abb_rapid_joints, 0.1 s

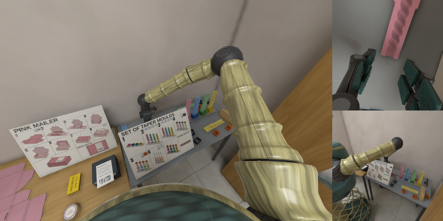R joints 110 14 50 98 -73 -54 151, 720 43 63, 1 0 -100, -98 -18 -1, 51. Torso joints 605. Base. Camera 133 -13 721, 73 -11 -67, -15 -99 0
MoveAbsJ [110.0,14.1,49.8,98.4,-72.7,-54.0,151.2], vmax, fine, tool0;
g_MoveTo 51.3;
Set_torso [605.3];
Set_base [0.0,0.0,0.0];

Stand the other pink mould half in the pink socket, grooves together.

MoveAbsJ [108.1,13.4,48.6,97.3,-73.3,-52.5,151.1], vmax, fine, tool0;
